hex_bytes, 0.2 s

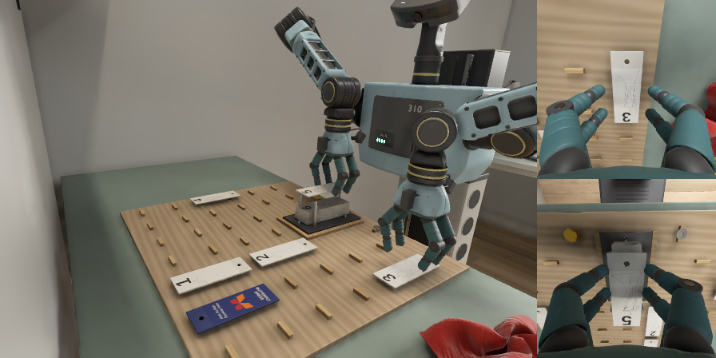R 164 256 753, 0 100 0, 54 0 -84, 44, tips 19 -30 131, 19 30 131, -19 30 131, -19 -30 131. L 269 299 521, 0 100 0, 54 0 -84, 55, tips 19 35 131, 19 -36 131, -19 -35 131, -19 36 131. Base. Camera 357, 1 31 95, 100 -3 0

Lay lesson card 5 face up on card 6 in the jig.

8127FB8198067E77E3BCF80080080080080080080080080080080080080080080080080080080F800800800800800800800800800800800800800800800
